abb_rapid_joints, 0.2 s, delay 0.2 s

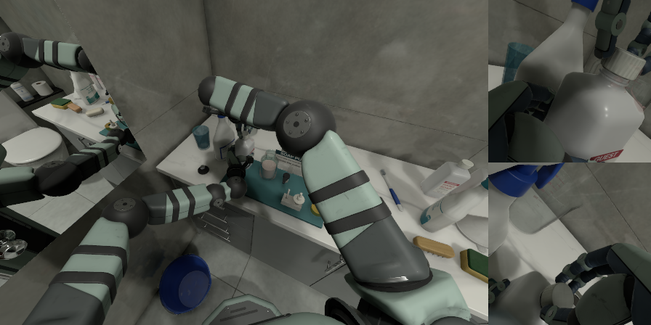R joints 117 -6 49 49 78 -11 2, 641 -124 182, -1 -1 -100, 74 -68 0, 24, tips 15 21 104, 21 57 106, 4 58 105, -9 36 47. L joints 76 3 71 75 -15 63 -8, 641 -124 94, 64 -72 -27, -75 -66 -3, 59, tips 14 -4 104, 18 -75 105, 4 -75 105, -10 -74 102. Torso joints 735. Base. Head -12 48. Camera 131 -16 606, 65 -14 -75, -21 -98 0
T_ROB_R: MoveAbsJ [117.2,-6.1,49.3,49.0,78.4,-11.4,2.2], vmax, fine, tool0;
T_ROB_R: g_MoveTo 24.4;
T_ROB_R: Set_thumb [15.3,20.8,104.4];
T_ROB_R: Set_index [20.5,57.1,105.7];
T_ROB_R: Set_middle [4.2,58.4,105.3];
T_ROB_R: Set_ring [-9.1,36.2,46.9];
T_ROB_L: MoveAbsJ [75.9,3.0,71.1,75.1,-14.9,62.6,-8.1], vmax, fine, tool0;
T_ROB_L: g_MoveTo 58.5;
T_ROB_L: Set_thumb [14.2,-3.6,104.3];
T_ROB_L: Set_index [18.0,-74.8,105.5];
T_ROB_L: Set_middle [3.7,-74.7,105.2];
T_ROB_L: Set_ring [-10.1,-74.5,102.3];
Set_torso [734.8];
Set_base [0.0,0.0,0.0];
Set_head [-11.9,48.1];

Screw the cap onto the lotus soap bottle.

T_ROB_R: MoveAbsJ [121.0,-0.5,47.6,60.6,68.8,-10.3,-0.7], vmax, fine, tool0;
T_ROB_R: g_MoveTo 29.2;
T_ROB_R: Set_thumb [14.6,16.6,104.4];
T_ROB_R: Set_index [20.6,61.1,105.8];
T_ROB_R: Set_middle [3.8,62.3,105.4];
T_ROB_R: Set_ring [-8.6,35.7,47.2];
T_ROB_L: MoveAbsJ [75.5,2.8,71.3,74.5,-14.4,62.3,-8.0], vmax, fine, tool0;
T_ROB_L: g_MoveTo 43.8;
T_ROB_L: Set_thumb [14.6,-34.4,99.4];
T_ROB_L: Set_index [17.0,-60.0,105.1];
T_ROB_L: Set_middle [3.1,-65.6,104.2];
T_ROB_L: Set_ring [-10.2,-71.1,102.2];
Set_base [0.1,0.0,0.0];
